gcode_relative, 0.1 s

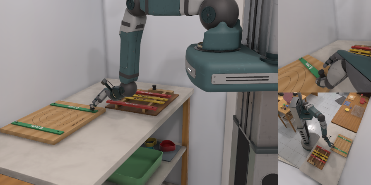R 528 -420 63, 79 -3 -62, -1 -100 5, 25, tips 15 19 124, 15 74 125, 7 44 74. Base. Camera 279 996 587, 2 -95 -32, -100 -2 -2

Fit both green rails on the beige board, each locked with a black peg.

G91 G1 X0.0 Y0.2 Z3.1 A-3.3 B4.4 C3.1 S24.6
